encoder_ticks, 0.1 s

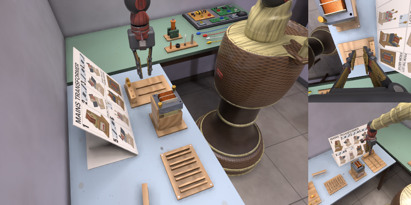R joints -6 12 38 86 1 43 99, 595 67 181, 1 1 -100, 100 -6 1, 24. Torso joints 250. Base. Camera 670 705 680, -11 -67 -73, -97 22 -6
1974,2188,2477,3031,2055,2535,3178,24,250,0,0,2048

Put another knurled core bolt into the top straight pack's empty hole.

2018,2266,2471,2966,2047,2528,3088,24,250,0,0,2048
